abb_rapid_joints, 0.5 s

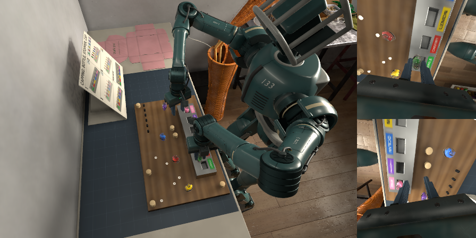R joints 112 31 -116 112 -77 70 -36, 403 -105 111, 0 0 -100, 94 35 0, 38. L joints 119 36 -126 123 -79 63 -16, 366 141 99, 0 0 -100, -100 4 0, 21. Torso joints 368. Base. Camera 551 572 914, -14 -61 -78, -98 22 0
T_ROB_R: MoveAbsJ [111.8,30.9,-116.4,111.8,-77.1,70.1,-36.3], vmax, fine, tool0;
T_ROB_R: g_MoveTo 38.2;
T_ROB_L: MoveAbsJ [118.8,36.2,-125.9,122.6,-78.8,63.1,-16.1], vmax, fine, tool0;
T_ROB_L: g_MoveTo 21.2;
Set_torso [368.4];
Set_base [0.0,0.0,0.0];

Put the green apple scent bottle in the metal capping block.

T_ROB_R: MoveAbsJ [101.8,14.3,-110.9,84.6,-76.4,73.6,-76.5], vmax, fine, tool0;
T_ROB_L: MoveAbsJ [120.1,39.3,-127.4,126.7,-80.4,63.5,-12.8], vmax, fine, tool0;
T_ROB_L: g_MoveTo 0.4;
Set_base [-0.1,-0.1,0.0];
